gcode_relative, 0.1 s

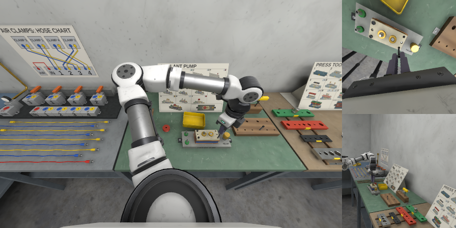R 535 -234 135, 0 0 -100, 60 -80 0, 9. Base. Head 0 49. Camera 248 0 572, 66 0 -75, 0 -100 0

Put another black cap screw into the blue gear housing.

G91 G1 X-0.1 Y-0.4 Z-6.4 A0.0 B0.0 C0.0 S0.4
